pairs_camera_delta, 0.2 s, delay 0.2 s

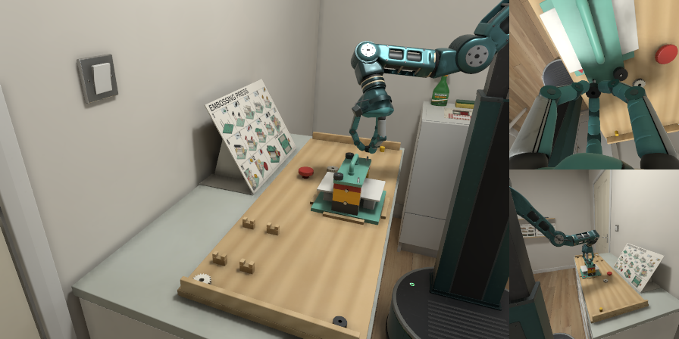R 319 -65 1010, 1 91 42, -28 -40 87, 17, tips 0 -17 152, 14 8 152, -16 9 152. Base. Camera 528, -1 -91 -42

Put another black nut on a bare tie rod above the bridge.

position x=+0 y=+14 z=+9 grip=-15 thumb thumb_x=+0 thumb_y=+12 thumb_z=-5 index index_x=-13 index_y=-7 index_z=-7 middle middle_x=+15 middle_y=-8 middle_z=-8 | base forward=+0 left=+0 turn_left=+0.0
